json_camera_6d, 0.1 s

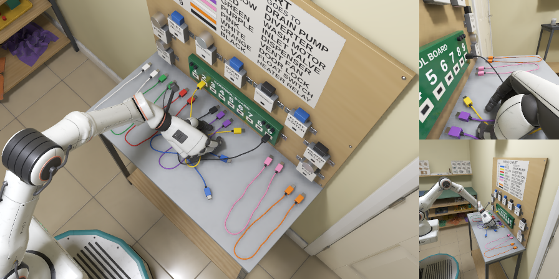R 12 -20 1464, 51 -6 86, 59 75 -29, 16, tips 21 41 177, 22 93 178, 9 62 105, -14 57 94, -30 56 85. Base. Camera 1368, -1 -38 -92
{"arm": {"position": [0.012, -0.020, 1.464], "rotation": [0.629, -0.656, -0.417, 0.590, 0.752, -0.293], "gripper": 0.016, "thumb": [0.021, 0.041, 0.177], "index": [0.022, 0.093, 0.178], "middle": [0.009, 0.062, 0.105], "ring": [-0.014, 0.057, 0.094], "little": [-0.030, 0.056, 0.085]}, "base": [0.000, 0.000, 0.000]}

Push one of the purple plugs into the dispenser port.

{"arm": {"position": [0.021, -0.027, 1.468], "rotation": [0.631, -0.654, -0.418, 0.590, 0.754, -0.290], "gripper": 0.015, "thumb": [0.021, 0.040, 0.177], "index": [0.021, 0.092, 0.178], "middle": [0.009, 0.061, 0.105], "ring": [-0.015, 0.057, 0.094], "little": [-0.030, 0.055, 0.085]}, "base": [0.000, 0.000, 0.000]}
